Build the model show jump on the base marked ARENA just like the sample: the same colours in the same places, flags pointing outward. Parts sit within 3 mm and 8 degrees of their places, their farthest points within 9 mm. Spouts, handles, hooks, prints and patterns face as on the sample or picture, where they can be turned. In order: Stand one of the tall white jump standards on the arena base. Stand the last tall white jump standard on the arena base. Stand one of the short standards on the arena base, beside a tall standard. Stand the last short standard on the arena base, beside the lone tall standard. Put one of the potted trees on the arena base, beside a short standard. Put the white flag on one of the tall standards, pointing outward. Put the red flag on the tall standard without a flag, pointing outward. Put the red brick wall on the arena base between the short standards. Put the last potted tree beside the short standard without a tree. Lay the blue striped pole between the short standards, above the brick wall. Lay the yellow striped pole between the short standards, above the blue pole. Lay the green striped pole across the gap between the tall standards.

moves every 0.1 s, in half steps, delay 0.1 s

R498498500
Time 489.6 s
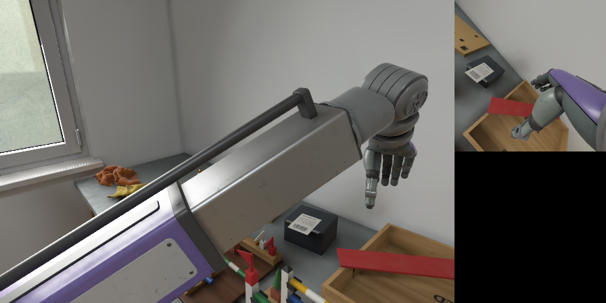C517 R571561371500600500558500581093t515490622i521603619m504605623r487605619l472601598e536521338

R498496498
R500488498e502490498
R500478498e502480498
R500468500e500468500
R498460500e500462500
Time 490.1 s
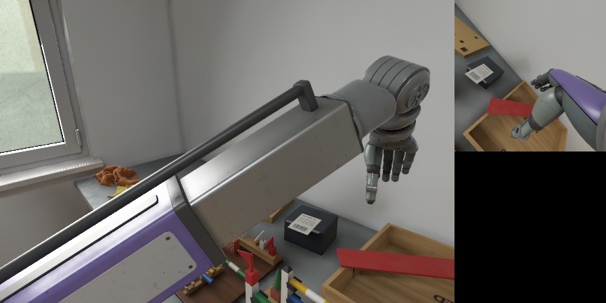C517 R571558371500600500558500581093t515490622i521603619m504605623r487605619l472601598e536519338

R498450500e500452500
R498446498e500448500
R500448498e500450500
R500460498e502462498
R500462500e500462500
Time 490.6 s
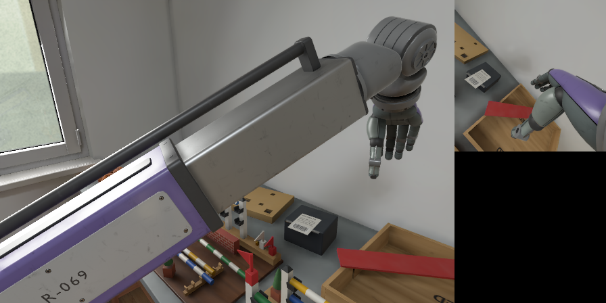C517 R571545371500600500558500581093t515490622i521603619m504605623r487605619l472601598e536507338

R498454500e500456500
R498452500e500454500
R498454498e500456500
R500454498e500454500
R500452498e502454500
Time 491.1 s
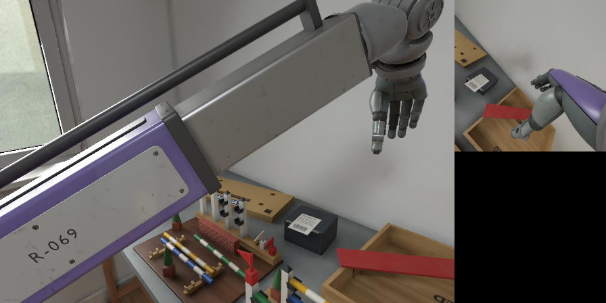C517 R571534371500600500558500581093t515490622i521603619m504605623r487605619l472601598e536496338

R498450500e500452500
R498452500e500454500
R498454498e500456500
R500454498e500454500
R500452498e500452498
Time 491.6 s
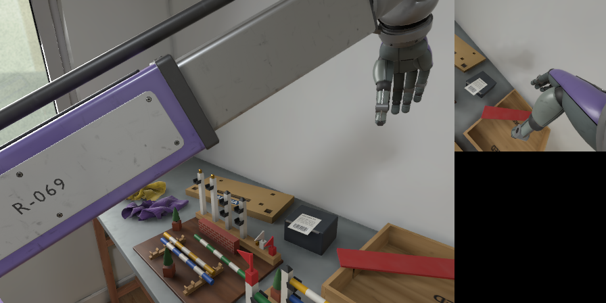C517 R571521371500600500558500581093t515490622i521603619m504605623r487605619l472601598e536483338

R498454500e500456500
R498456500e500458500
R498456500e500458500
R500458498e500458500
R498462498e500462500
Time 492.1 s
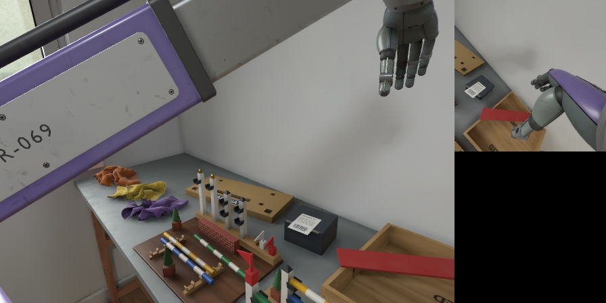C517 R571510371500600500558500581093t515490622i521603619m504605623r487605619l472601598e537471338

R498470498e498470500
R498480500
Re502494502
hold
hold
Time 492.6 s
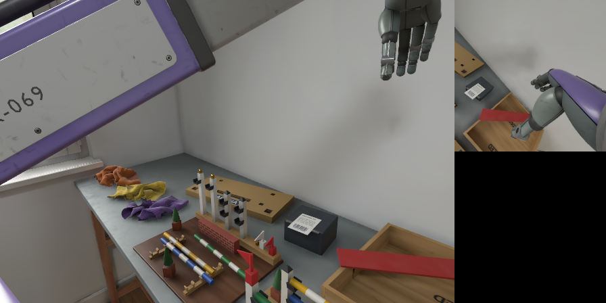C517 R571504371500600500558500581093t515490622i521603619m504605623r487605619l472601598e536465338

R500498498
hold
hold
B502506500
B504516500
B507528500
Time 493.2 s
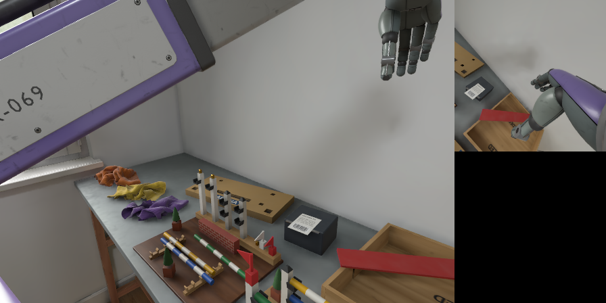C517 R571505371500600500558500581093t515490622i521603619m504605623r487605619l472601598e536465339

R492496504 B510538500
B512547500
B514554500
B515559500
B516562500
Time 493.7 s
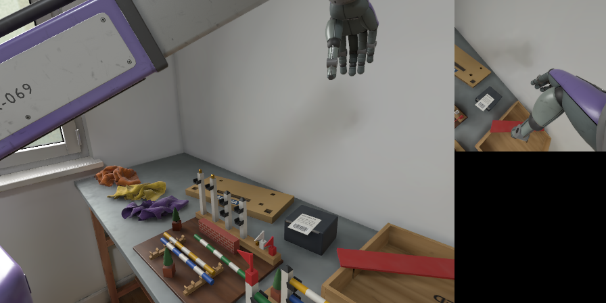C517 R554504391500600500558500582093t515490622i521603619m504605623r487605619l472601598e521465356

B516563500
B516561500
B515558500
B514552500
B512545500
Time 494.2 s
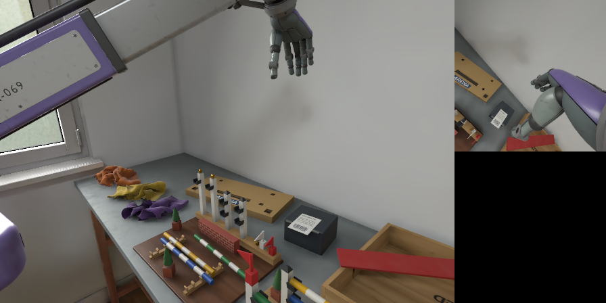C517 R532504417500600500558500581093t515490622i521603619m504605623r487605619l472601598e499465382

B509535500
B506524500
B503513500
hold
hold
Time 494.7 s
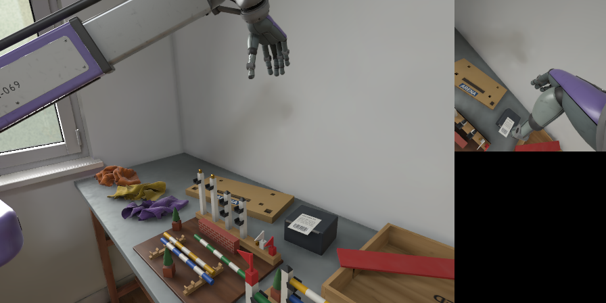C517 R522504429500600500558500581093t515490622i521603619m504605623r487605619l472601598e488465396

hold
hold
hold
Rm500499500
Ri498500500m500488501r500493502l500499501
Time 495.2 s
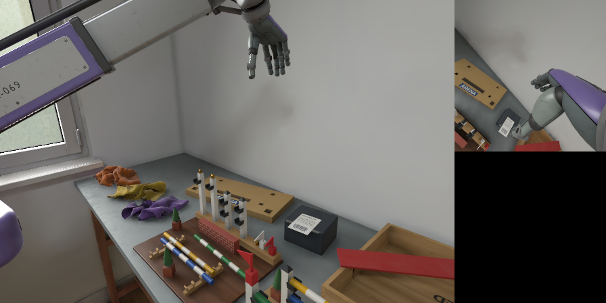C517 R523504428500600500558500581093t515490622i521603619m504605623r487605619l472601598e488465396

Ri496500500m500458493r500469502l501484506
Ri495500500m501444481r502439484l505455503
Rm502448469r503436461l508439485
Rm502471474r501457457l508450470
Ri499500500r500485473l505473472
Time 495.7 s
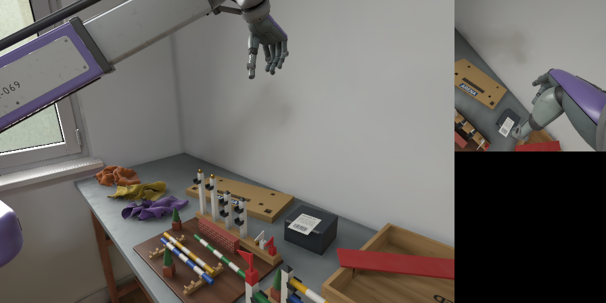C517 R523504428500600500558500581069t515490622i516603619m505545602r489539598l478549597e488465396

Rm501495492r501498490l503491483
Rm500497493r501499497l502497492
R494500504502496498500t500504500i500497501r501499497l503498494
R485502515502488498500t500507500i500494502m500499497r501499498
R470506530504478496500t500510500i500491503
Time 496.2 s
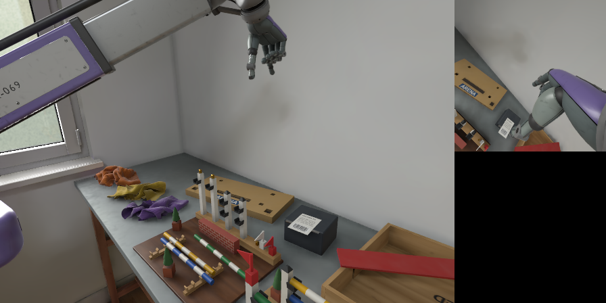C517 R522505429501600501556499583062t515492622i516602619m506537587r491532579l481532572e488465396

R456512543508468494500t500511500i500490503
R447524551510462491500t500511500i499490502
R441536553509458489500t500511500i499489502
R437548550509456489500t500510500i500489501
R434562546510456491500t500508500i500489501
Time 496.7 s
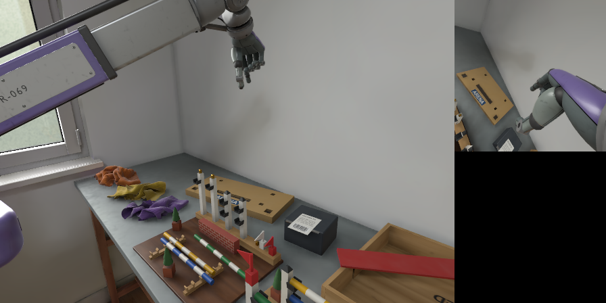C517 R510511442507599508527491596039t515508622i515587623m506536587r491532578l482532570e482472400

R436572540510458491500t500506500i500489500
R438580532508458492500t500505500i500489500
R437586526506460492500t500505500
R441592521506462492500t500506500i500495500
R445596517506462492500t500507500
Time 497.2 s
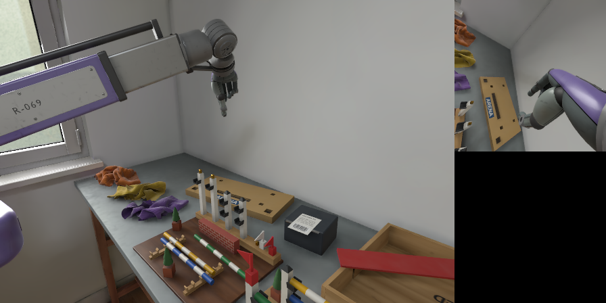C517 R493532452511598518488484598021t515517622i515571623m506536587r491532578l482532570e474491405

R447596513502462494500t500499500
R450594507500460496500t501508498i501488498m500499498r500499498l501500499
R458590502498458500500t500501500i499500500m500500501r500500499l500501500
R464584500496458502500t500502500i500501500m500500501
R468578500494460506500t500509498i501495499m500500499r500499498l501500499
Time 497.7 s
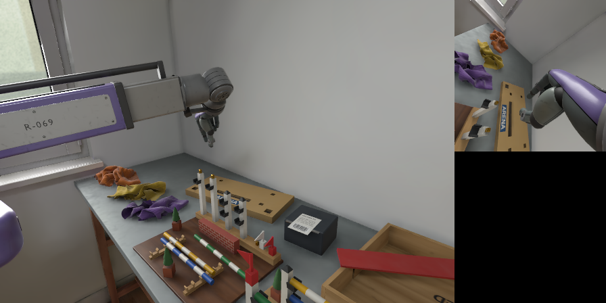C517 R480558454507597522453484587012t516524622i515565623m506536586r492531578l482532570e471513408

R472566500494464508500t500502500i500503500m500501500r500500501l501500501
R478554497496468506500
R486538497498478504500m500500501r500500501
R492520496498488504500
R496508498498494502500
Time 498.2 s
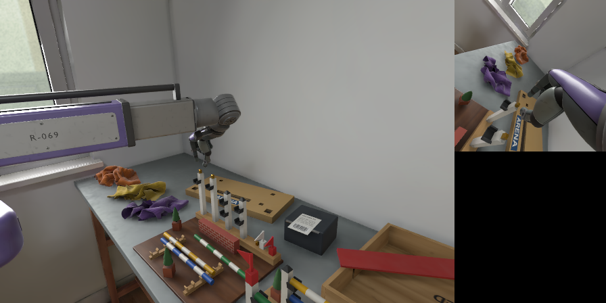C517 R474572454497598520432483571012t515526622i515570623m506537587r492531579l482532570e475527414

hold
hold
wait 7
R498498498
hold
R500498498
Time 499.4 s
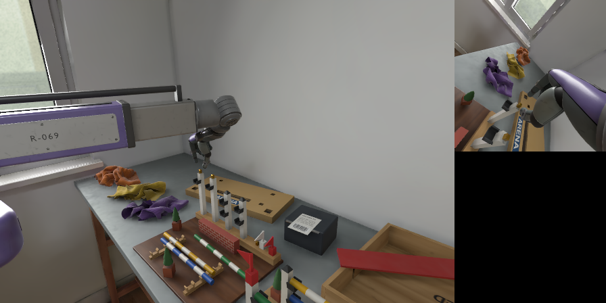C517 R474573454496598519431483570013t515526622i515570623m506536587r492531579l482532571e476528415

R500498498
hold
R500502498
R500518496500502500500
R500534496
R500542496
R500542498t500502500
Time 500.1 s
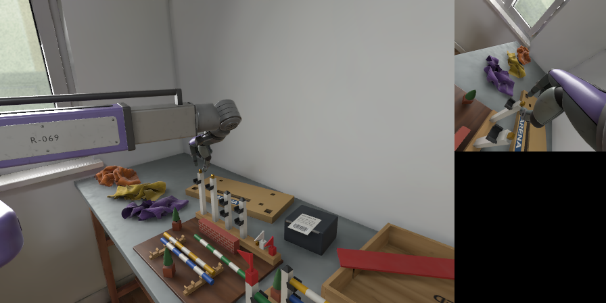C517 R474577454496598519431483571013t515526622i515570623m506536587r492531579l482532571e476531415

R500526498t500505500i500497500
R500510498
R500500498t500504500i500497500
Rt499504500i500496500
Ri500496499
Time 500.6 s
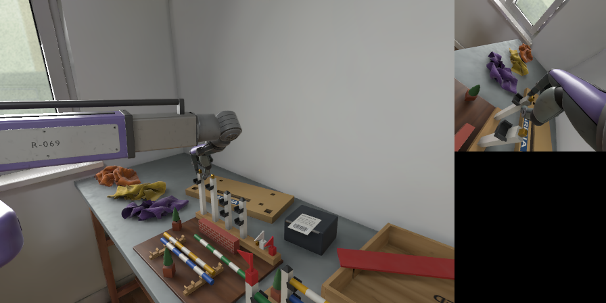C517 R474583454496598519431483571007t515530622i515567623m506536587r492531579l482532571e476536415

Rt500504500i501495499
Rt500504500
Rt500504500i500502500
Rt500502499i499504501
Rt501507497i500497499m500499497r500499497l501500498
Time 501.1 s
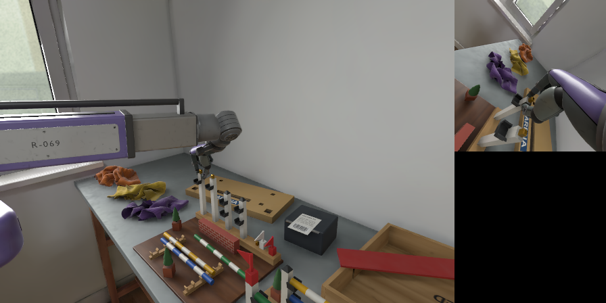C517 R474583454496598519431483571000t515535622i516563622m506536587r492531579l482532571e476536415

Rt502513494i502488497m500498496r500499496l501499496
Rt502514494i502485496m500498496r500499496l502499496
R500496500i502487497m500498496r500499496l502499496
R500482500m500498496r500499496l502500496
R500466498m500498496r500499496l501499496
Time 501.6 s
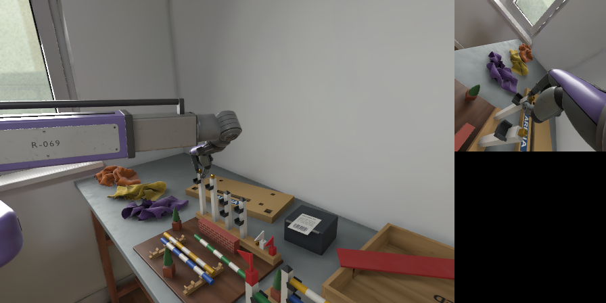C517 R474583454496598519431483571000t515538620i516563622m506534583r492530575l483531566e476536415

R498456498m500499496r500499496l501499496
R498454498m501499496r500499496l500499496
R498466498m501499496r500499496
R500482498m500499496r500499496
R500492500m500499496r500499496l500501499
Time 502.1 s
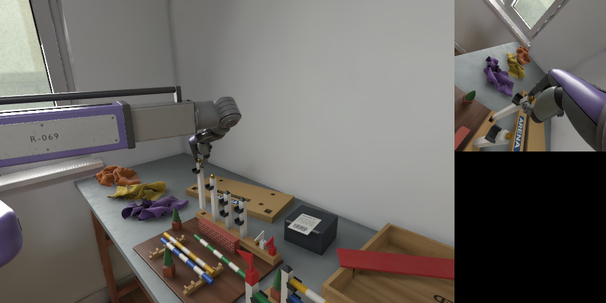C517 R474573454496598519431484571000t515538621i516563622m507532577r492529569l484530560e476528415

hold
Rm500500497r500500497l500501499
R500498498
R502498500502502500500
R511498509502508500500m500501498r500501498l501500499
R521498523500516500500
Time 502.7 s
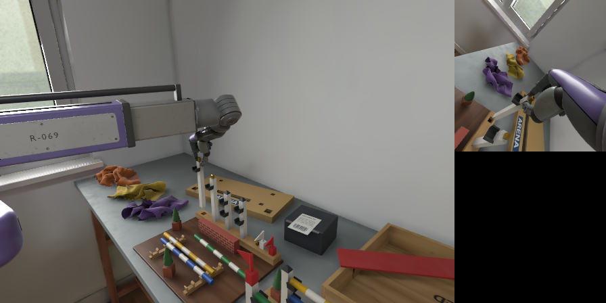C517 R474572454496598520432483571000t515538621i516563622m507532572r492528566l483531557e476527414

R536498536500524500500
R547498545500532500500
R553500549500536500500
R555498549500538500500
R557498547500538500500
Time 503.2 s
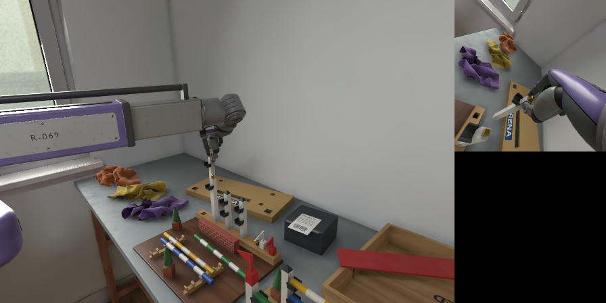C517 R484573464500598519450483585000t515538620i516563622m507533570r492529565l484531556e480527419

R559498545500538498500
R558498539500538498500
R560498537500538498500
R560498533500538498500
R560498531500538498500
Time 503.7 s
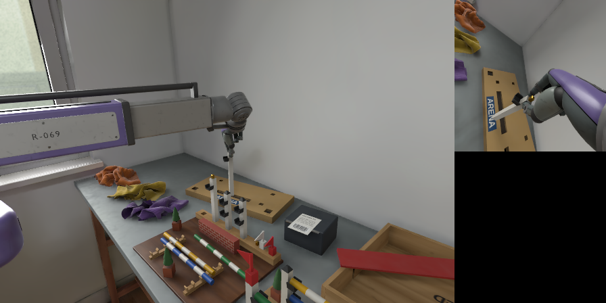C517 R500573475506598517482484597000t515538621i516563622m507533570r493529565l484531556e485527427

R562498527500538498500
R561498525500538498500
R561496523502540498500
R561496519500540498500
R559498515500538498500
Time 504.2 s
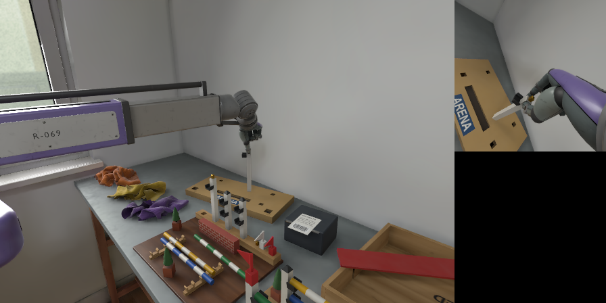C517 R517573482511598514516485598000t515538620i516563622m507533570r493529565l484531556e490527434

R559498513500538498500
R557498509500538500500
R552498507500536500500
R544506504500530498500
R534512500500524498500
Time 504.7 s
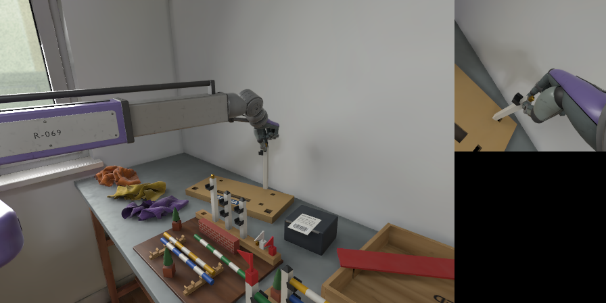C517 R533573486515599509547485587000t515538620i516563622m507533570r493529565l484531556e495527441

R520510497500516498500
R508504498498508498500
hold
hold
hold
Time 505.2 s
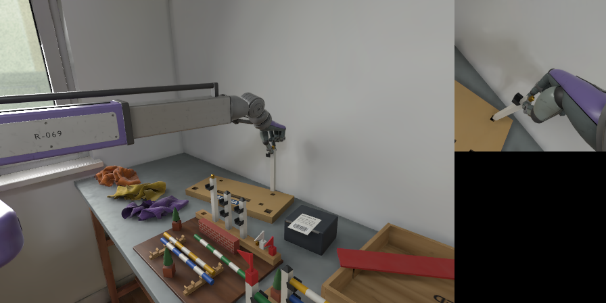C517 R538575486516598506558486580000t515538620i516563622m507533570r493529565l484531556e496529444

hold
hold
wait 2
R500502498
R500508496502500500500
R500510496
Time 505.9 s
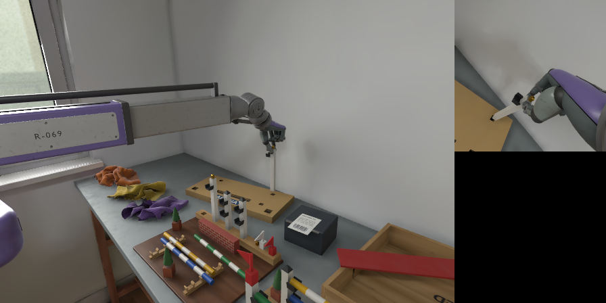C517 R538575486517598506558485580000t515538620i516563622m507533570r492529565l484531556e496529444

R500510498
R500508498
R498506498
R498504498
R498506498
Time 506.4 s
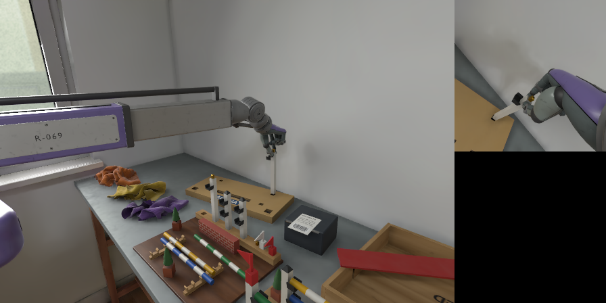C517 R538578486517598507558485580000t515538620i516563622m507533570r493529565l484531556e496532443

R500508498
R500510498
R498508498
R498508498t502511496m500500499r499500498
hold
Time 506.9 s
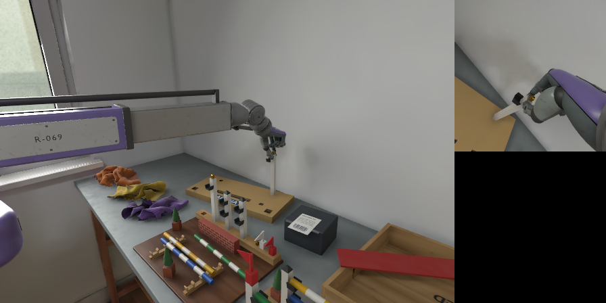C517 R538580486517598507558485580000t515539620i516563622m507533570r493529565l484531556e496534443

hold
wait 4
R500508500t503517493i503481494l500500501
R500516500t503518493i503480494
R500520498500502500500
R498520498t503518492
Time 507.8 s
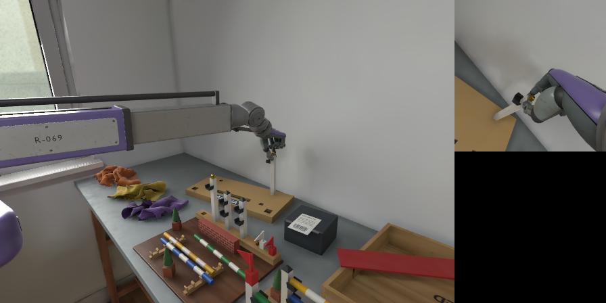C517 R538582486517598507558485580000t515539620i516563622m507533570r492528564l483531556e496535443

R498516498
R500514498
hold
hold
Rt503516493i504478493
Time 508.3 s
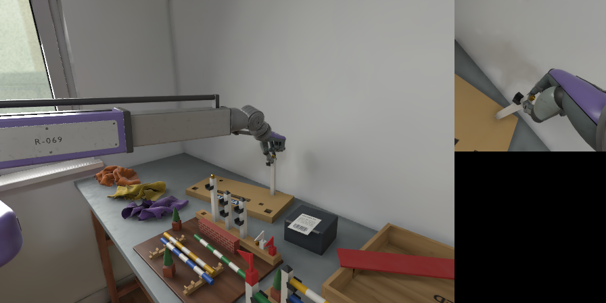C517 R538584486517598507558484580000t516540620i516564622m507533570r492528564l483531556e496537443

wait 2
R500512500
hold
R498510498500498500500
R498508498
R500506498500498500500
hold
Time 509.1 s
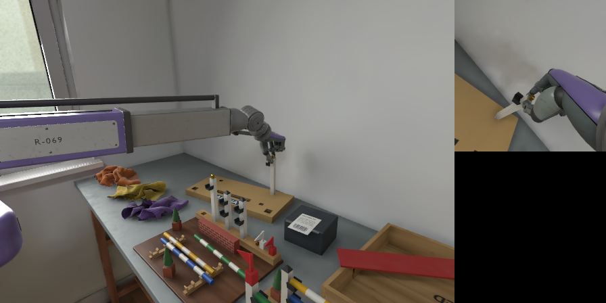C517 R538584486518598508558484580000t516540620i517564622m507533570r492528564l483531556e495538443

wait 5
R498502498
R498500498t501512495i501483495
R500500500t500504499i500494499r500500499
Rt500500499i500501500r500500499l500500499
Rt501500500i501501500r499500500l499500500
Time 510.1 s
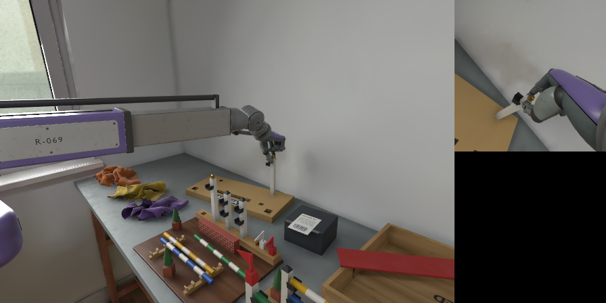C517 R538584486517598507557484580000t516539621i516564622m507533570r492528564l483531556e496537443

Rt501500500i501500500r499500500l500500501
Rt501499500i501501500r500500501l500500501
Rt500499500r501500500
R498498498l501500500
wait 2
R500494498
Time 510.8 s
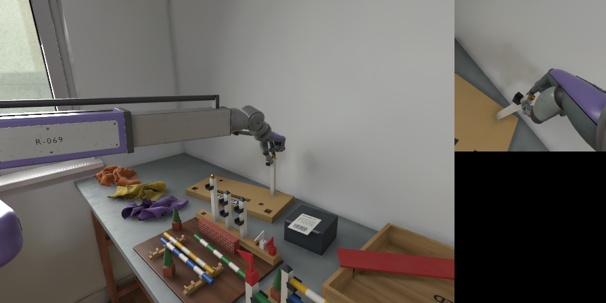C517 R538584486517598507557484580000t516537621i518567623m507533570r492528565l482531556e495537443

R500480498t500498500i500502500
R498462498
R498450498t500497500m500500502r499500501l500500502
R498450498t499492501i498502500m500501508r499500503l500499505
R500464498t499492501m499501511r499502509l500501507
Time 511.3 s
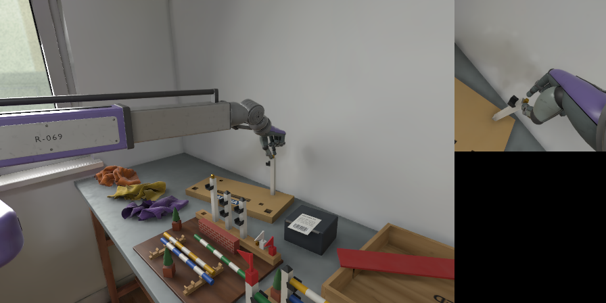C517 R538578486517598507557484580001t516535621i518568623m507533570r492528565l483531556e495532443

R500480498t499493501i498501500m499502511l500501510
R500490498m500501506r500501504
Rt500498500m500501505r500501503l500501505
R498498498m500501503r500501503l500502504
Rt500499500m500501503r500501503l500501502
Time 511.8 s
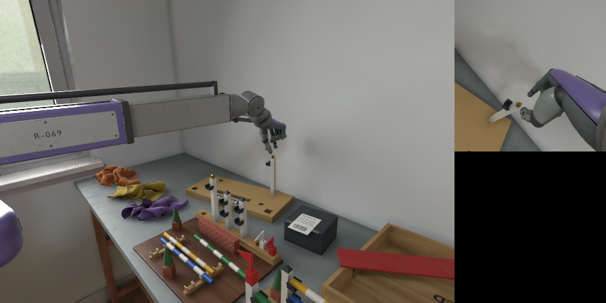C517 R538573486517598507557484580011t515526622i515570623m507534583r492530574l482531566e496527443

Rm500501502r500501502l500501502
Rm500501502r500500501l500500502
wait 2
R496496494502508500500
R493492490502518500500
R487494485504526500500
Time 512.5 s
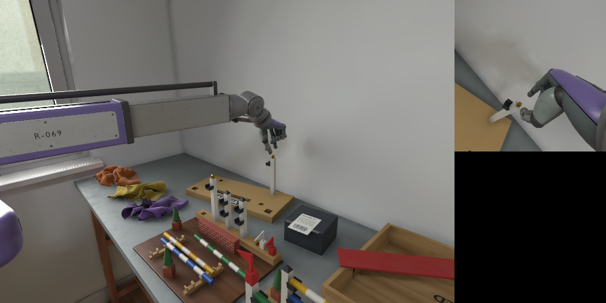C517 R538573485517598508559484579012t515526622i515570623m506536587r491531578l482532570e495528443

R485496481504534500500
R481498475506538500500
R478496473506538498500
R476496471506540500500
R474498469504540500500
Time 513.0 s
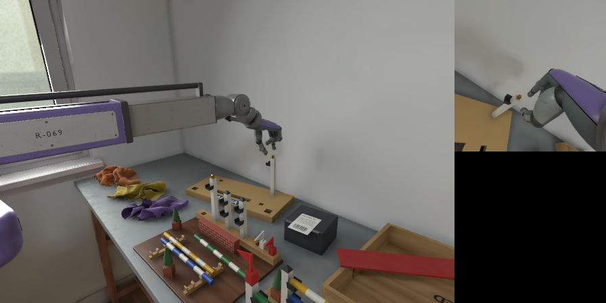C517 R534572480520598506580480557012t515526622i515570623m506536587r491531578l482532570e484528443

R472498468504540500500
R470498466506538500500
R466498464506538500500
R464498462504540500500
R462498464504540500500
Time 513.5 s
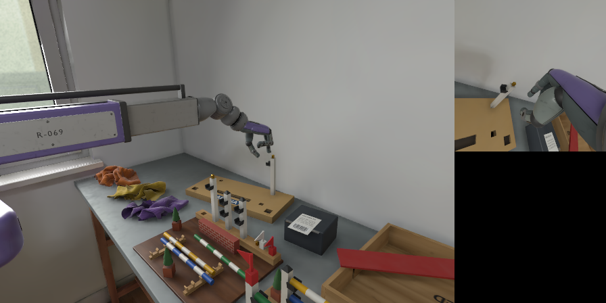C517 R526572472522598504594478525012t515526622i515570623m506536587r491531578l482532570e471529443

R458500462504540502500
R454500461506540502500
R452498461506538500500
R450498461504540502500
R448500461504540502500
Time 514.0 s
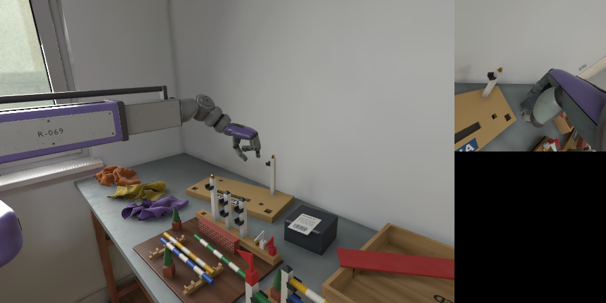C517 R515572462523597502597477488012t515526622i515570623m506536587r491531578l482532570e458529443

R444500461504540502500
R440500461504538502500
R436500464504538502500
R434500464506540502500
R430500466506540502500
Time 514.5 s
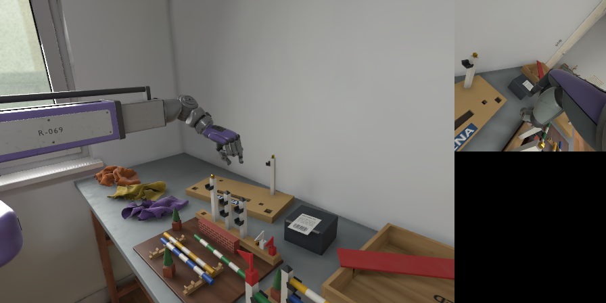C517 R500572452523597498586479454012t515526622i515570623m506536587r491531578l482532570e446529443

R430500466504538504500
R436500472502532504500
R449500477502526504500
R465500486502516502500
R484500493502508502500
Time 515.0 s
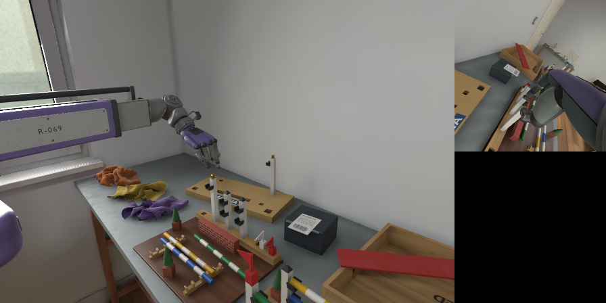C517 R484572444522597496568482429012t515526622i515570623m506536587r491531578l482532570e436528443

R496500496
R500500498
hold
hold
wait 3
R502512498
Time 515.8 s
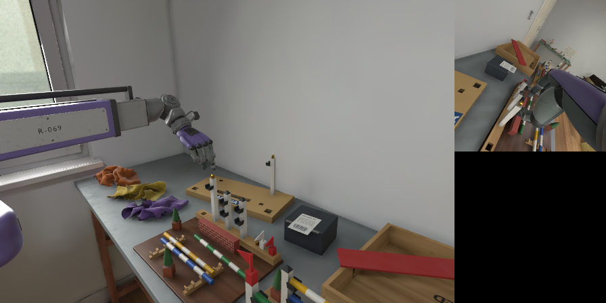C517 R481572443521598496566483427012t515526622i515570623m506536587r491531578l482532570e435528443

R504526498498502500500
R506534496
R508534496500500502500
R506532496
R506528498t500501500i499499500
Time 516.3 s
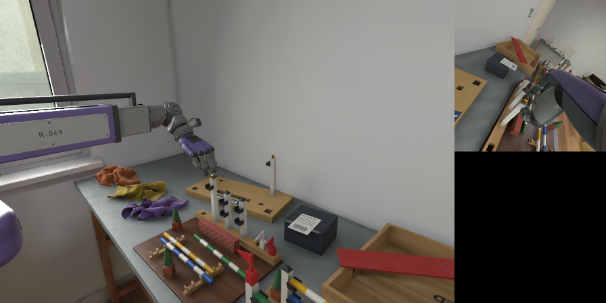C517 R483579443521598495565483426012t515526622i515570623m506536587r491531578l482532570e436534444

R504518498t500504501i500496500
R502508498t500504500i500495499
Rt500504500i501494499
Rt500505500
Ri500501500
